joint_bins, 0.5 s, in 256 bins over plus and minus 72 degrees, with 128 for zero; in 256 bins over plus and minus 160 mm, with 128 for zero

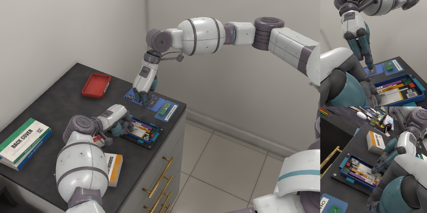R joints 87 49 -66 98 99 -67 -44, 693 -147 957, 0 1 -100, 10 99 1, 0, tips 21 50 154, 25 67 156, 8 56 79. L joints 92 36 -83 84 133 -53 -58, 695 -28 928, -25 -39 -89, -11 92 -37, 0, tips 29 -54 100, 27 -53 151, 9 -54 93. Torso joints 478. Base. Camera 218 628 1911, 32 -60 -73, -88 -47 0

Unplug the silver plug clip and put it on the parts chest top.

131 121 129 103 133 123 111 1 128 134 125 129 122 125 128 128 128 128 128 128 128 128 128 128 0 128 128 128 128 127 129 128 128 128 128 128 128 128
